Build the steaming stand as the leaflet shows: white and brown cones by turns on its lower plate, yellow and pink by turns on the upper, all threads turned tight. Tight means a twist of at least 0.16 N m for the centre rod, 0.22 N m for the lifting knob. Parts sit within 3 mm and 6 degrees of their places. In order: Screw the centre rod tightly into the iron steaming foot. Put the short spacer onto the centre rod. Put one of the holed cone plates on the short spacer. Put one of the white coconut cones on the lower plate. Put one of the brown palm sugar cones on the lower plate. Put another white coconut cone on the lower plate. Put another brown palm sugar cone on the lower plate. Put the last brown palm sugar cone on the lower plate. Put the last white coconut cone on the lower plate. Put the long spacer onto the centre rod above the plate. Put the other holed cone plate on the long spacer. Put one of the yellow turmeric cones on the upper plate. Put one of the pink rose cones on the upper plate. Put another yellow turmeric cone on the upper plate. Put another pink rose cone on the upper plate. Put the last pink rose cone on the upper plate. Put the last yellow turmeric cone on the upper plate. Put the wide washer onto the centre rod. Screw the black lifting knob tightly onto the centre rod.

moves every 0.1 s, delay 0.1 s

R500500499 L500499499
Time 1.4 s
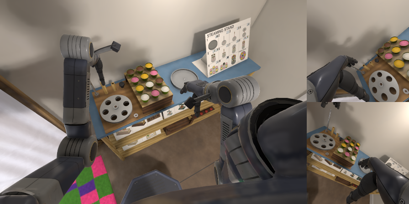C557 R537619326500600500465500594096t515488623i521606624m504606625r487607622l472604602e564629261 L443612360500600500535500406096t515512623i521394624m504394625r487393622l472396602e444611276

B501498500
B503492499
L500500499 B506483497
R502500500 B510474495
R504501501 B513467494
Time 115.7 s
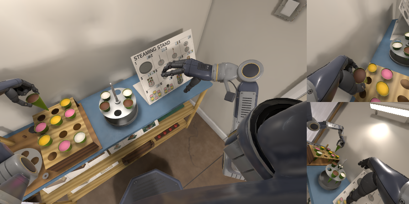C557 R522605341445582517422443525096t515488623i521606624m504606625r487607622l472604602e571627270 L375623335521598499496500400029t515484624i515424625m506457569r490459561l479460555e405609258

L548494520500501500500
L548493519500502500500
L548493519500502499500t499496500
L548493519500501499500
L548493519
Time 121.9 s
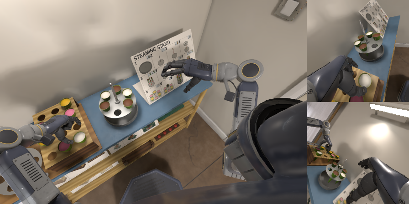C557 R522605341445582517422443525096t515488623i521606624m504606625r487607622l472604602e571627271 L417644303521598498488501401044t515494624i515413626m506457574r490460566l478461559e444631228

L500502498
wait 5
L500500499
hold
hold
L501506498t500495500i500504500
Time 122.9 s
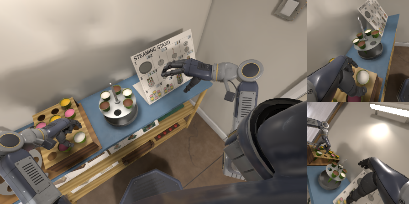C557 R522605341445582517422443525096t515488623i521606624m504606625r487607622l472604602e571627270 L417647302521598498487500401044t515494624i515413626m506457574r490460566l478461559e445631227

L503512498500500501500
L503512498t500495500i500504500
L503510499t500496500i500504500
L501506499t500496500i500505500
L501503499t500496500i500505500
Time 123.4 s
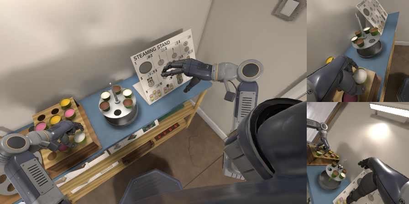C557 R522605341445582517422443525096t515488623i521606624m504606625r487607622l472604602e571627271 L418652302520598497487500401036t515488624i515418626m506457574r490460566l478461559e448631224

Lt500497500i500505500
Lt500496500i500505500
Lt500496500i500501500
Lt500496500
Lt500498500i500505499
L500497499t501497500i501507499m500500497r500499498l501500498
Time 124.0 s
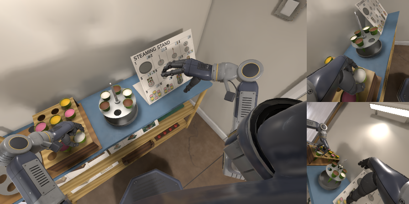C557 R522605341445582517422443525096t515488623i521606624m504606625r487607622l472604602e571627271 L418652302520598497487500401028t515483624i515423626m506457574r490460566l478461559e448631224

L500485499r500500497
L500470499m500500497r500500497l500500497
L500457500t499495499m500500497r500500497
L504451503i500504500
L516459513
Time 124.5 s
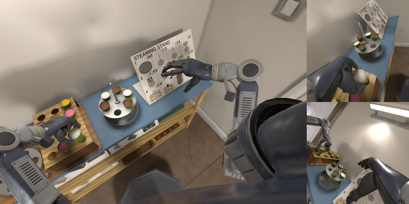C557 R522605341445582517422443525096t515488623i521606624m504606625r487607622l472604602e571627271 L419638302520598498488500401028t515484624i515425625m506457569r490460562l479460556e444631228

L528472524500502499500
L535481531500503499500t501496500r499499499
L538486533500503500500
L539488534500503500500
L538488533500502500500
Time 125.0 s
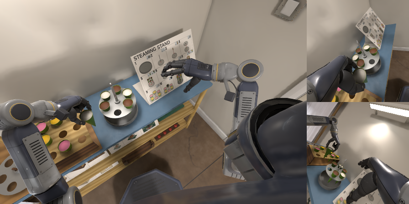C557 R522605341445582517422443525096t515488623i521606624m504606625r487607622l472604602e571627270 L435625317520598496483499401028t515484624i515424626m506457569r490459560l478460556e435629239

L538488533501502500500
L537490532501503500500
L529500525
L519511516
L509511507501500499500
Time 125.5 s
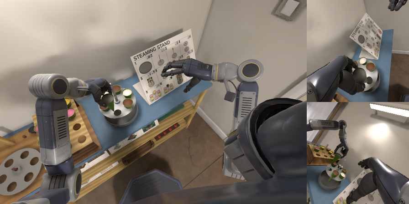C557 R522605341445582517422443525096t515488623i521606624m504606625r487607622l472604602e571627270 L454623333520598495479499402028t515484624i515424626m506457569r490459560l478460556e432624254

hold
L499500499
hold
hold
hold
L500513499
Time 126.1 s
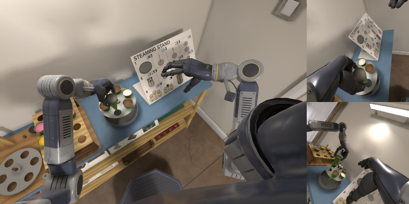C557 R522605341445582517422443525096t515488623i521606624m504606625r487607622l472604602e571627270 L455625335520598496479500402028t515484624i515424626m506457569r490459560l478460556e433625253

L500528500
L500538499500500501500
L500539499
L499534499
L499525499501500500500
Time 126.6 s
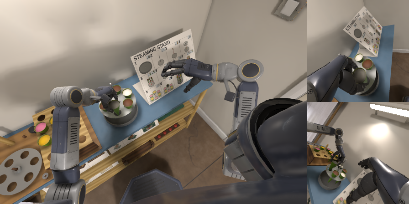C557 R522605341445582517422443525096t515488623i521606624m504606625r487607622l472604602e571627270 L455640335519598495479499402028t515484624i515424626m506457569r490459560l478460556e436628245

L500517499
L500511499
L500505499
hold
hold
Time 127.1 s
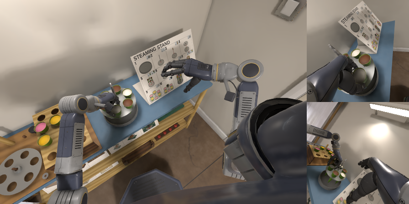C557 R522605341445582517422443525096t515488623i521606624m504606625r487607622l472604602e571627270 L455649335519598496479500402028t515484624i515424626m506457569r490459560l478460556e438629241

hold
L500501499t500498500i500502500
Lt501500500i500501500
Lt500501500i500498500
L499500499t500503500i500497500
Lt500504500i500496500
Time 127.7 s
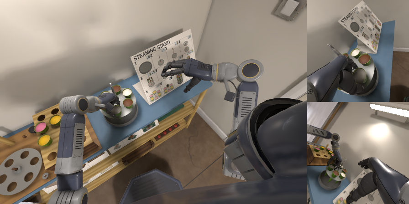C557 R522605341445582517422443525096t515488623i521606624m504606625r487607622l472604602e571627270 L455649335519598496479500402030t515485625i515424626m506457569r490459560l478460556e438629241

L499496499t500507500i500492500m500500501r500500501l500500501
L498481498t500506500i500492500m500500503r500500502l500500502
L494467497500499500500m500500504
L477474492501494498500m500500504r500500502l501500502
L458488487501489497500r500500502
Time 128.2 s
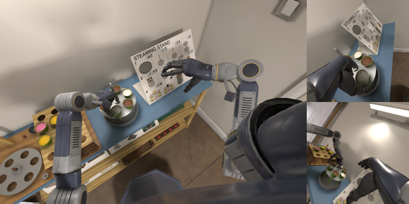C557 R522605341445582517422443525096t515488623i521606624m504606625r487607622l472604602e571627270 L454642335519598496480500402042t515492625i515414626m506457572r490459562l478461557e437628243

L449499483501487496500r500500502l501500502
L447502483502486496500r500500502
L448503483502486496500
L448503484502486496500r500501501
L448503484501486497500
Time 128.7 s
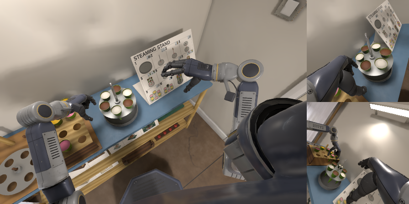C557 R522605341445582517422443525096t515488623i521606624m504606625r487607622l472604602e571627270 L428640328526596505504504400043t515493625i515413626m506457574r490459565l479461559e438630236

L449504483501487497500
L449503483502487497500
L448503484502486496500
L448503484501486496500
L449503483501486497500e487498502
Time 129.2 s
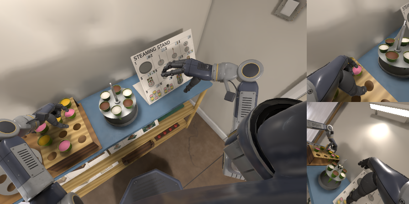C557 R522605341445582517422443525096t515488623i521606624m504606625r487607622l472604602e571627270 L400642319530594516530506405043t515493625i515413626m506457574r490460566l479461560e437630235

L449503483502486497500
L449503484502486497500
L449502484502486497500
L449503483502486497500
L449503483501486497500
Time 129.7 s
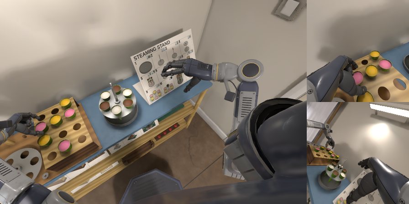C557 R522605341445582517422443525096t515488623i521606624m504606625r487607622l472604602e571627271 L372644311531591527554506416043t515493625i515413626m506457574r490460566l479461560e429628237

L449503484501486497500
L450503484502486497500
L450503483502486497500
L450502484502486497500
L450503484502486497500
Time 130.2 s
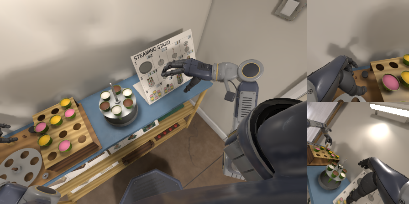C557 R522605341445582517422443525096t515488623i521606624m504606625r487607622l472604602e572627270 L344646303529588538574504433043t515493625i515413626m506457574r490460566l479461560e417623241

L450506485501486497500
L454512488501487497500
L470523496501490498500
L487530502500494500500
L498522504
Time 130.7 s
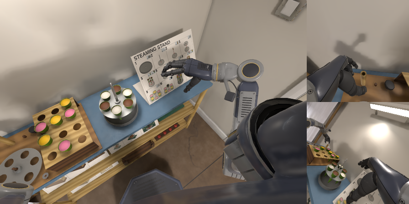C557 R522604341445582517422443525096t515488623i521606624m504606625r487607622l472604602e572627271 L319652297525585547588500452043t515493625i515413626m506457574r490460566l479461560e404615243

L501509502500499501500
hold
hold
L501499500
hold
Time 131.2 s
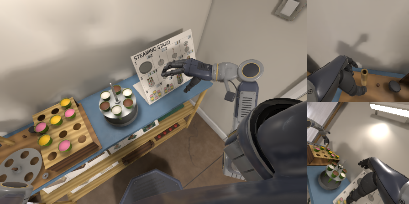C557 R522604341445582517422443525096t515488623i521606624m504606625r487607622l472604602e572627271 L318658298524585547589500454043t515493625i515413626m506457574r490460566l479461560e404614243

hold
hold
L502499500
L502498500
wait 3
L503506503t500496500i500503500
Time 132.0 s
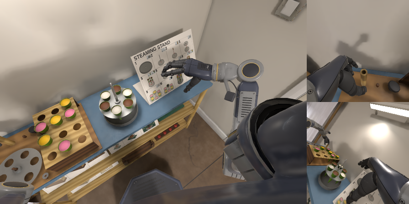C557 R522605341445582517422443525096t515488623i521606624m504606625r487607622l472604602e572627270 L318658298524585547589500454043t515493625i515413626m506457574r490460566l479461560e404615243

L506512506
L506514507i500503500
L504511506t500497500i500504500
L503507504t500497500
Lt500497500i500504500
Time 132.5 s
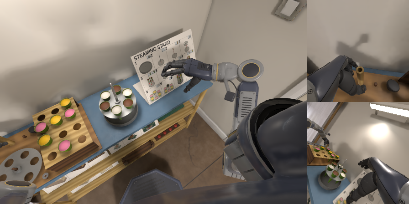C557 R522605341445582517422443525096t515488623i521606624m504606625r487607622l472604602e572627270 L320664301524585547589500454037t515489625i515417626m506457574r490460566l479461560e405615244

Lt500497500i500505500
Lt500496500i500506500
Lt500496500i500506500
Lt500496500i500507500
Lt500496500i500507500
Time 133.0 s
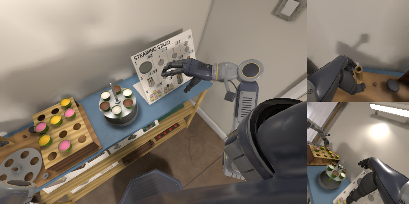C557 R522605341445582517422443525096t515488623i521606624m504606625r487607622l472604602e572627270 L321664302524585547589500454028t515484625i515425626m506457574r490460566l479461560e405615244

Lt500496500i500507500
Lt500495500i500507500
Lt500495500i500507500
Lt500495500i501507500
Lt500495500i501507500
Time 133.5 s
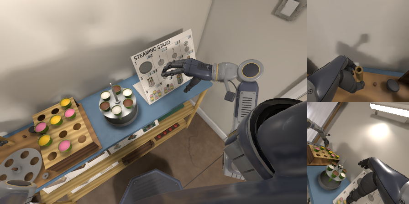C557 R522605341445582517422443525096t515488623i521606624m504606625r487607622l472604602e572627270 L321664302524585547589500454016t515477625i515436626m506457574r490460566l479461560e405615244

Lt500495500i501507500
Lt500496499i501506498
Lt500491498i501511496m500500498r500499498l500500498
Lt501485496i502515494m500500497r500500497
Lt502484496m500500497r500500497l501500497
